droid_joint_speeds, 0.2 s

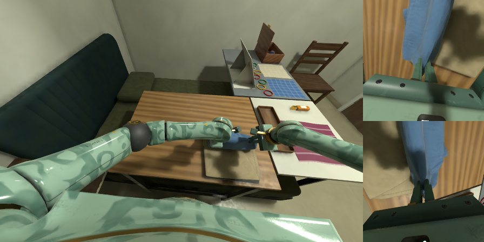R joints 50 66 -78 104 70 -55 -36, 445 -329 916, 35 15 -92, 92 10 37, 7. L joints 57 -9 -88 70 60 -91 21, 439 -131 919, 38 -10 -92, -93 -3 -38, 8. Torso joints 447. Base. Camera 109 6 1477, 61 6 -79, 9 -100 0

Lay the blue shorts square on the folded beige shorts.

[-0.19, 0.08, -0.06, 0.13, -0.19, 0.10, 0.12, 0.96, -0.18, -0.01, -0.09, 0.08, -0.04, -0.06, 0.14, 0.96, 0.000, 0.000, 0.000, 0.00]
